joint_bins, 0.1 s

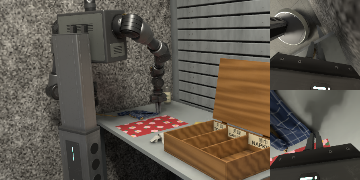R joints 65 -1 -120 44 -49 1 87, 559 -95 28, 4 4 -100, 82 -58 1, 7. L joints -17 5 -14 108 45 -91 79, 280 267 23, 0 0 -100, 95 32 0, 9. Torso joints 943. Base. Camera -1256 -1229 639, 79 58 -21, 58 -81 -6

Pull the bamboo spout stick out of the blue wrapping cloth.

128 128 128 128 128 128 128 17 128 127 129 128 125 128 123 0 128 128 128 128
